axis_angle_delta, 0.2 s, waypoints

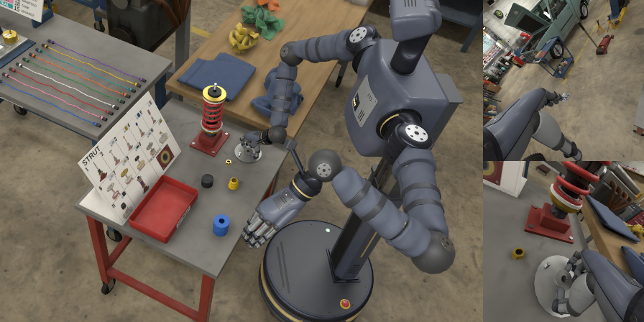R 378 -286 3, 7 5 -100, 55 -84 0, 21, tips 17 22 107, 17 71 108, 6 45 63, -10 43 56, -22 42 51. L 469 430 551, 0 0 -100, -91 -42 0, 96, tips 15 12 123, 21 -106 124, 4 -106 125, -13 -107 122, -28 -104 102. Base. Camera 694 1038 1512, -14 -64 -76, -99 8 11

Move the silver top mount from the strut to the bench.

right position: -0.1 0.0 -0.3; gripper: 1.8; thumb: 0.0 0.0 0.0; index: 0.0 -0.1 0.0; middle: 0.0 0.0 0.0; ring: 0.0 0.0 0.0; little: 0.1 -0.1 0.1
left position: 0.0 0.0 0.0
base: 0.0 0.0 0.0
